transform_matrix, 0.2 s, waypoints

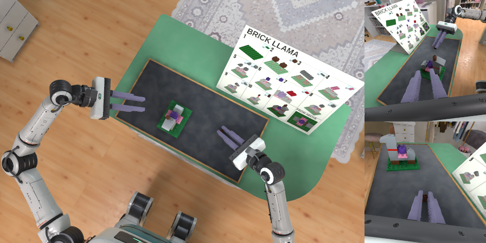R 616 -93 831, 35 74 -58, 91 -42 0, 14. L 564 216 966, 34 -74 -58, -91 -41 0, 25. Camera 418 -13 1877, 16 8 -98, 40 -92 -1
right matrix: 0.244 0.905 0.348 0.616 0.525 -0.425 0.738 -0.093 0.816 0.003 -0.579 0.831; gripper: 0.014
left matrix: 0.237 -0.911 0.337 0.564 -0.526 -0.412 -0.744 0.216 0.817 -0.001 -0.577 0.966; gripper: 0.025

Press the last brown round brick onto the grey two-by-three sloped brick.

right matrix: 0.244 0.905 0.348 0.616 0.524 -0.425 0.738 -0.092 0.816 0.003 -0.578 0.839; gripper: 0.000
left matrix: 0.237 -0.911 0.336 0.564 -0.525 -0.411 -0.745 0.216 0.817 0.000 -0.576 0.966
